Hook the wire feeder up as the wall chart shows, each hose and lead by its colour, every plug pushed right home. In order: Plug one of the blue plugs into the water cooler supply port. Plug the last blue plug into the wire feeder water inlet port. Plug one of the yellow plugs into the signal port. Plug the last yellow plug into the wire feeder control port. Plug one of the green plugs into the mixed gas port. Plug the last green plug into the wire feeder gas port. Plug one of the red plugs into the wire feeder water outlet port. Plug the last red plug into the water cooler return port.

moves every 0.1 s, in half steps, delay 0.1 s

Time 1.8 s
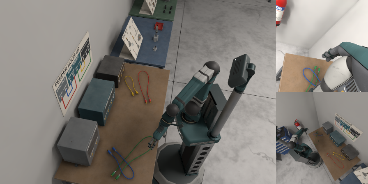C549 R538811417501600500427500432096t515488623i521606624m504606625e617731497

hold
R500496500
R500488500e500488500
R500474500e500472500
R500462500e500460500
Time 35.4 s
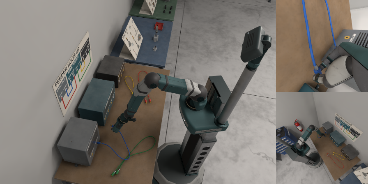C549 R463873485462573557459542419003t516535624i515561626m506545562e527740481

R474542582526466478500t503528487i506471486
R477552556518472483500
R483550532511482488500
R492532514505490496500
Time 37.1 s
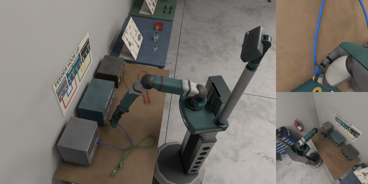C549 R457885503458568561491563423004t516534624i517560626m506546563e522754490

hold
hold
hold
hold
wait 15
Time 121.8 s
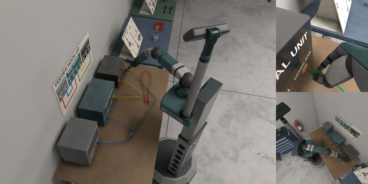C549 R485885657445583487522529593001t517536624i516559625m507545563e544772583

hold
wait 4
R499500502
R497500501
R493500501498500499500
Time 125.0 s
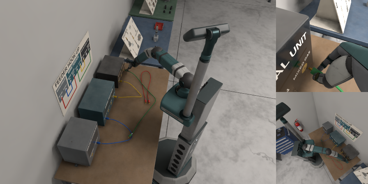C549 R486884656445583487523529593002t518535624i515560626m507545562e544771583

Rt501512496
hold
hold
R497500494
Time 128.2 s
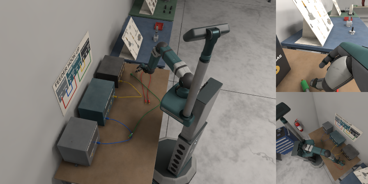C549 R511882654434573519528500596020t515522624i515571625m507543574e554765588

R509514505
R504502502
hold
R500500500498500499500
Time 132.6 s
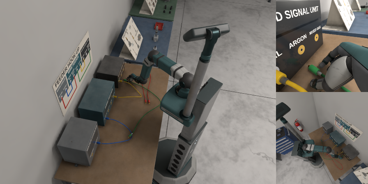C549 R485896631428569507509500600021t515522624i515572625m507543574e538779579

R487510507
R497510501
Rt499500500
R502506501500500500500
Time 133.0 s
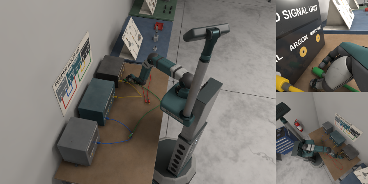C549 R482897632424564509511500599020t516522624i516571625m507543574e538782578

R502506501t498500500
hold
Rt498505500i499496500
hold
Rt499506500
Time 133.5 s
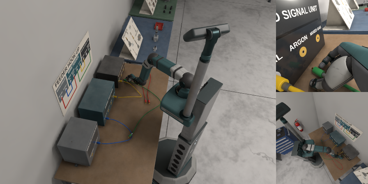C549 R482897632423564509511500599019t516523625i515571626m507543574e538782578

Rt499506500i500494500
Rt499506500
R502508496t499505500i500494500
Rt499505499i500492499
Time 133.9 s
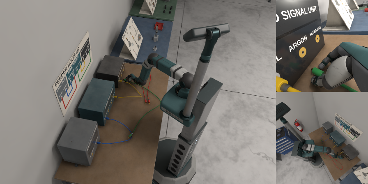C549 R482897633423564509512499599011t516530625i516568626m507543574e538782578

Rt499506499i500492499
Ri500491499
Ri500493499
Rt499503499i500492498
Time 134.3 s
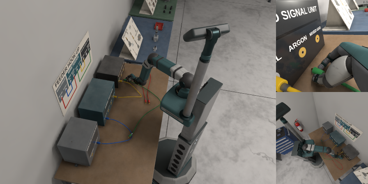C549 R482897633423564509512499599005t516533624i516564626m507543574e538782578

Rt500514495i502481493m500500498
Rt502525490i505472488m500500497
Rt502527488i505471487m500500497
Rt503527488m500500497
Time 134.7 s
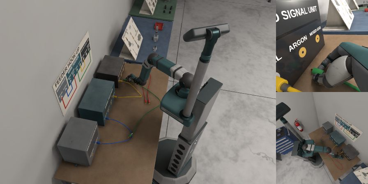C549 R482897633423564509512499599002t516536624i515562625m507543572e538782578

Ri506471487m500500497
Rm500500497
Rt502525489m500500497
hold
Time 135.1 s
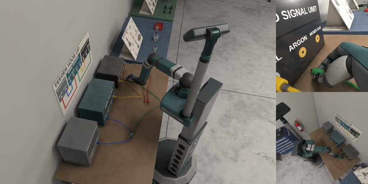C549 R482897633423564509512499599001t516536623i515562625m507543568e538782578

Rm500500497
hold
Rm500500497
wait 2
R502506496m500501499
R503498495
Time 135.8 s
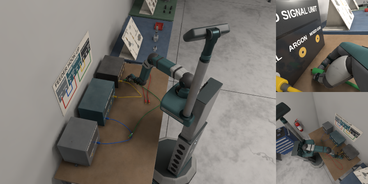C549 R482897633423564509511499599001t516536623i515562625m507544564e538782578

R506488494
R510476494t503523491i505474489m500501499
R514468494500502500500t502515495i503481493
R514470491t501510497i502486496
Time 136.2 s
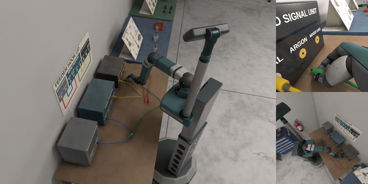C549 R484893632424564509512500599002t516536624i515562625m507545563e538777579

R510474494
R505484496
Rt502512496
hold
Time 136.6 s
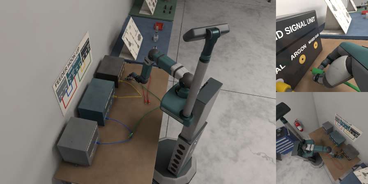C549 R486889631424564510512500599004t515535624i515562626m507545562e538773579

R500500500
hold
hold
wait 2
R511484506508498498500
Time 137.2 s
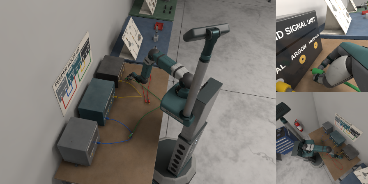C549 R486889631424564510512500599003t516535624i515562626m507545562e538773579

R517468518518496496500
R511460547531494494500
R500462572541492491500
R495478586547492489500
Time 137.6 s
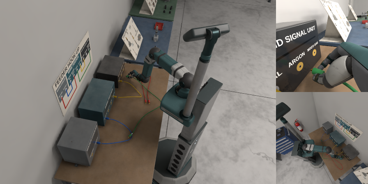C549 R488882638426565518509483598003t516535624i515562626m507545562e541772581

R500498584548496487500t501513496i502485495
R500520564538496489500t501516494i503482493
R495532538527498492500t502519493i504479492
R498526517515498497500t502522491i504477490
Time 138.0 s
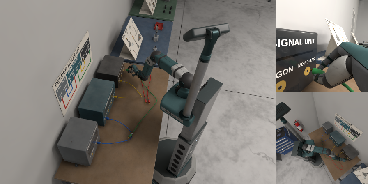C549 R487883654431563535502454589003t516535624i515561626m507545562e545786582

Rt503525490i505475489
R502500501t503523491i505476490
R502500501500500500500t502516494i503484494
R500500500t501512496i502488496
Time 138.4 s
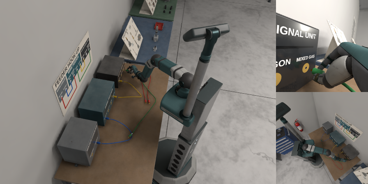C549 R487885655431562537501450586003t516535624i515561625m507545562e545788582

hold
Ri502487496
R500500500
hold
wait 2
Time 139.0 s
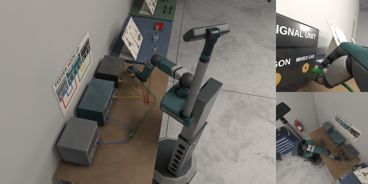C549 R487885655431562537501450586003t516535624i515562626m507545562e545788582

hold
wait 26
Rt499512496
hold
hold
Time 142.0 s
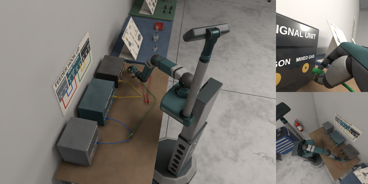C549 R487885655431562537501450586003t516535624i515562626m507545562e545788582

hold
hold
hold
hold
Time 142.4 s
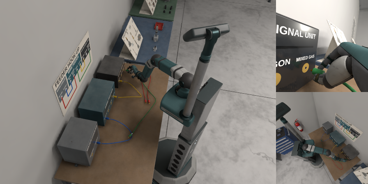C549 R487885655431562537501450586003t515535624i515562626m507545562e545788582

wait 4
Rt502512496
hold
hold
hold
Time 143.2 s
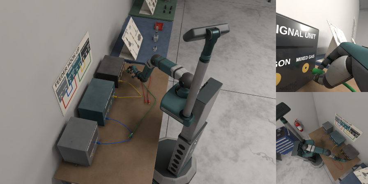C549 R487885655431562537501450586003t516535624i515562626m507545562e545788582

hold
hold
hold
R499500502495500502500
R496498503486502504500
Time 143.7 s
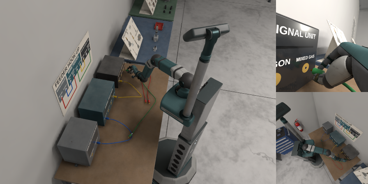C549 R487885655431562537502451587003t516535624i515562626m507545562e545788582

R496498503479504505500
R499498502476506507500
R502498501476506507500
R502498501477506506500
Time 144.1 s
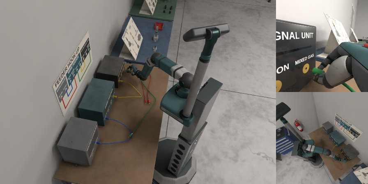C549 R487885655429564529507466594003t516535624i515562626m507545562e545784583

R494500503482504504500
R484500505489502503500
R486500504
hold
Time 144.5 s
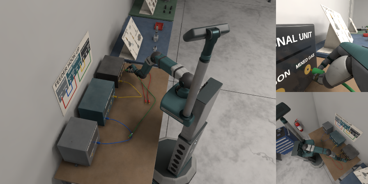C549 R484885656428565524510475596003t516535624i515562626m507545562e544782583

R500498500
hold
hold
hold
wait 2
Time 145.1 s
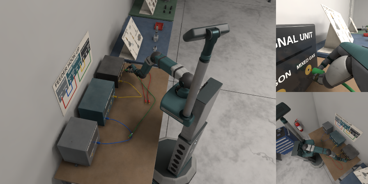C549 R484885656428565524510475596003t516535624i515562626m507545562e544782583

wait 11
R498502499498500499500
R496504500
R493502501497500501500
R493500501497500501500
R493498501497500501500
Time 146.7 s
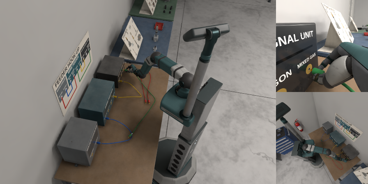C549 R483886656428565523510477597003t516535624i515562626m507545562e544783582

R492500502497500501500
R490500501497500501500
R490500501497500501500
R492498502t501515495i503484494
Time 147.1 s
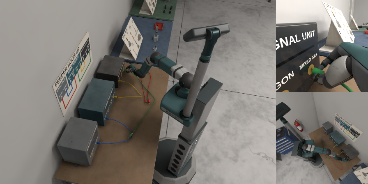C549 R482886656427565522510479597003t516535624i515561626m507545562e543783582

Rt502518494i503481493
Rt503521492i504478491
Rt503523491i504476490
Rt504530486i506470485
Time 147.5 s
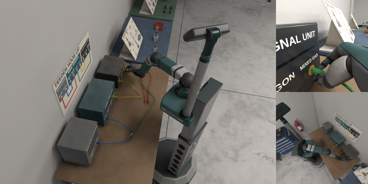C549 R482886656427565521510479597003t515535624i516561625m507545562e543783582

R492500498509496496500t505530486i504468484
R489502494518492492500t506530486i499468483
R489504492520492493500t509530485
R488504493517492493500
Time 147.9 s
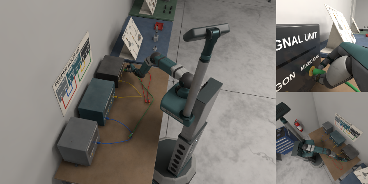C549 R481885657429566525506471595002t513535624i516560625m507545562e543785582

R485506494514492494500
R480504494514494494500
R480504496
R478504499503496499500
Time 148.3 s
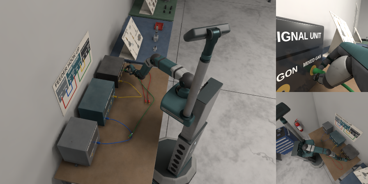C549 R481885656430565529501461592002t516535623i515561625m507545562e543787581

R476506498498498499500
R477504497
R479504498498498499500t504530486
hold
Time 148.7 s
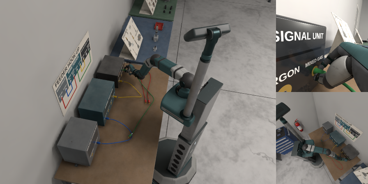C549 R480885656430566528501462592002t515536623i515561625m507545562e543787581

hold
R490504497t502516494i503482494
R498502499500500500500t501500500i500499500
R501502498t500498500i500502500
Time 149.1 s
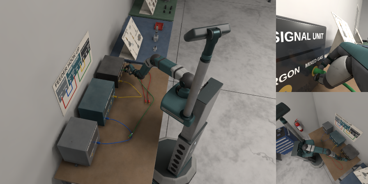C549 R480885656430566528501462592003t514536623i515562625m507545562e543787581

R501502498t500496500i500504500
R501502498t500488500i500509499m500500502
R503502499500500500500t501488500i500510499m500497504
R504498500t501491501i500506500m499499508
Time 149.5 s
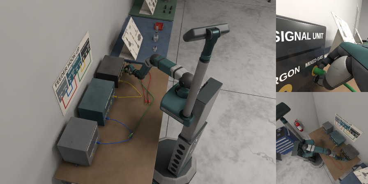C549 R480885656430566528501462592014t514528624i515569625m507545563e543787581

R505494498i500501501m499498508
R507486495m500500506
R511480492500500500500m500500504
R516474491
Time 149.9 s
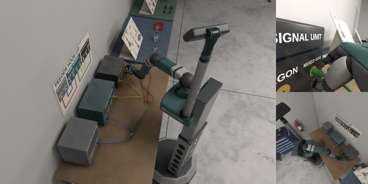C549 R482883656430566529502462592021t515522624i515573626m506543572e543783582

R518468487500502500500m500501502
R522462471498500499500
R525460450496500500500
R525462420493496501500
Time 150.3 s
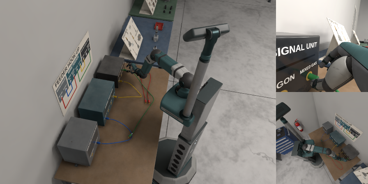C549 R486876651431566529502462593021t515522624i515572626m506544574e543771583

R522470392493494501500
R516478377491490500500
R512486372491490500500
R509492371491488500500
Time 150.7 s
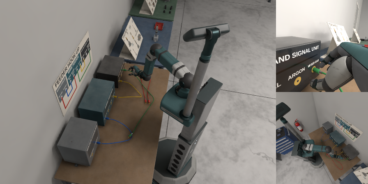C549 R492870628430568522498468595021t515522624i515572626m506544574e540758578

R506496371491486500500
R504500370491484500500
R504502370491484500500
R504504370491482500500
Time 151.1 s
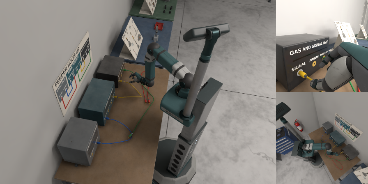C549 R494869601429569511489473596021t515522624i515572626m506544574e533755571

R502504369492480498500
R501506368492478498500
R501508368492476498500
R500510370492474498500
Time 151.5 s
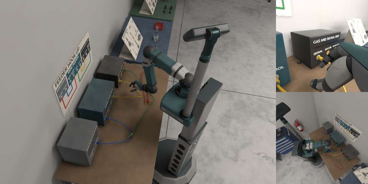C549 R495870574429570497475479594021t515522624i515572626m506544574e524756561

R501512371492474498500
R500512370492472498500
R500514370491470495500
R499514372491468495500
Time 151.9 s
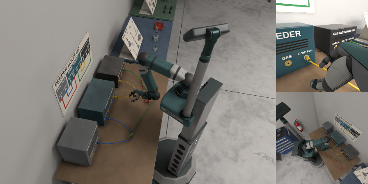C549 R496872546433571479456485589021t515522624i515572626m506544574e514760545

R500516373493466496500
R499520372494466494500
R499522372492464493500
R499528372492466493500
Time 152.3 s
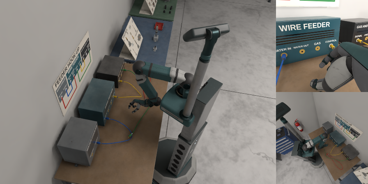C549 R497876519443572461436491576021t515522624i515572626m506544574e507764523

R498532378493466492500
R499534402493474492500
R499534431495482493500
R498522465
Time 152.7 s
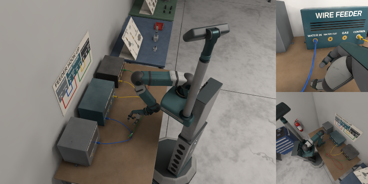C549 R497883496457573447421498561021t515522624i515572626m506544574e507768505

R500508487
R502502496
hold
R499500497t500504500i500496499
